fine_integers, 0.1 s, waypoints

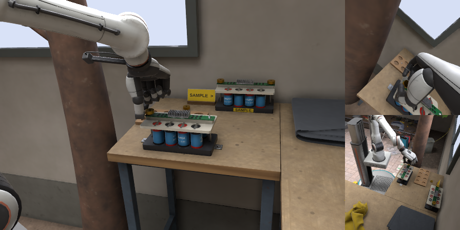R 477 -232 92, 4 1 -100, 100 -6 4, 15, tips 24 40 155, 24 92 157, 8 61 105, -14 58 94, -30 56 85. Base. Camera -344 -410 438, 91 11 -39, 9 -99 -7
47687,-23159,9167,22792,21362,590,1517,2417,4041,15504,2445,9241,15674,838,6136,10493,-1386,5763,9382,-2998,5564,8470,0,0,0

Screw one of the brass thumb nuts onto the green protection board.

47016,-22975,9187,22779,21267,642,1319,2479,4156,15451,2443,9223,15654,828,6162,10533,-1390,5759,9344,-2995,5572,8434,3,-8,-6
